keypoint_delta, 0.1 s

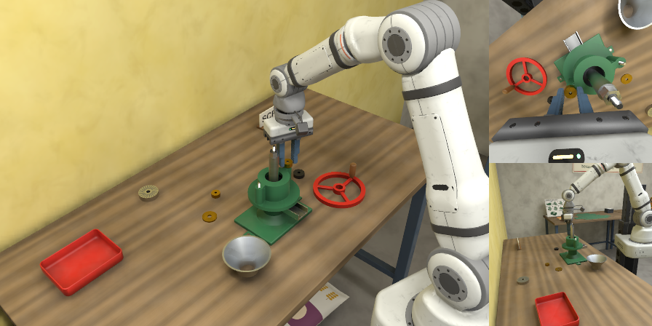R 85 730 975, 1 100 0, -94 1 -35, 25. Base. Camera 1709, -2 60 80, 100 3 0

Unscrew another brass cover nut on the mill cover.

R500500500514501505486501495 B500500500
